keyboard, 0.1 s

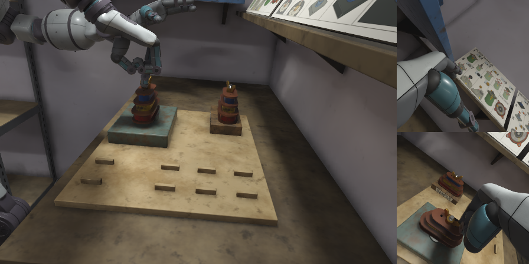R -127 187 663, 9 100 3, 99 -9 8, 0, tips 30 54 100, 25 62 154, 8 54 93. L -73 29 921, 70 -8 -71, -65 34 -68, 119, tips 21 14 152, 30 -130 154, 6 -130 154. Camera 350, 3 43 90, 100 -7 0

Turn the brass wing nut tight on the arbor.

R> a3 w1
